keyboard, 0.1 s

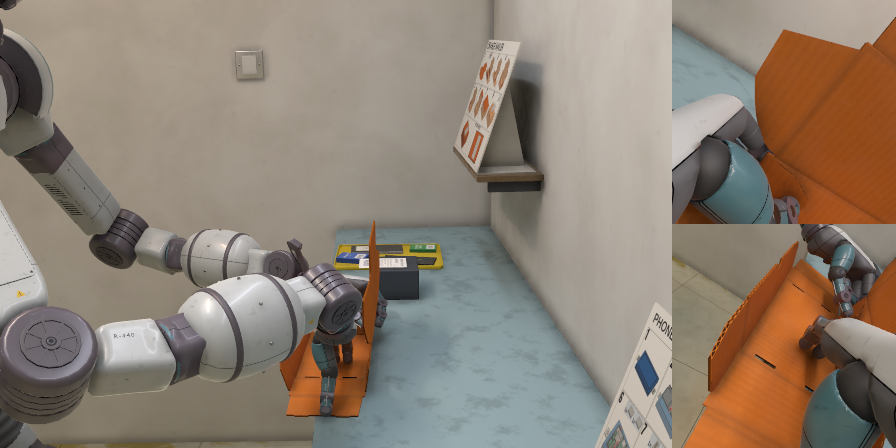R -24 630 1289, 4 100 1, 12 -1 99, 119, tips 21 -45 130, 30 159 130, 6 160 131. L 53 586 1502, 31 41 -86, -94 0 -34, 0, tips 22 -44 151, 24 -73 153, 9 -55 80. Base. Camera 1388, -1 24 97, 100 3 0

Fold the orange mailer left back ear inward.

L> thumb 0 -1 0
